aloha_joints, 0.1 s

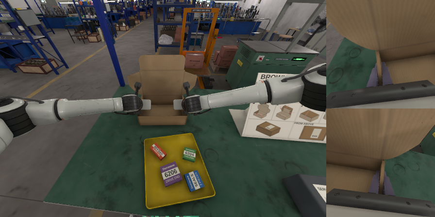R joints 95 24 -123 95 -142 55 100, 631 -116 26, 72 0 -69, 2 -100 2, 10. L joints 78 31 -98 96 -148 65 82, 627 125 23, 70 1 -71, -1 -100 -1, 10. Torso joints 334. Base. Head 0 46. Camera 144 -1 485, 70 0 -71, 0 -100 0
[1.356, 0.542, -1.715, 1.673, -2.578, 1.132, 1.434, 0.08, 1.665, 0.413, -2.141, 1.664, -2.487, 0.962, 1.737, 0.08, 0.334, 0.000, 0.000, 0.000, 0.001, 0.799]

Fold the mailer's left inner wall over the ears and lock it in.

[1.288, 0.545, -1.746, 1.656, -2.710, 1.110, 1.525, 0.07, 1.652, 0.411, -2.145, 1.663, -2.506, 0.959, 1.737, 0.07, 0.332, 0.000, 0.000, 0.000, 0.000, 0.797]
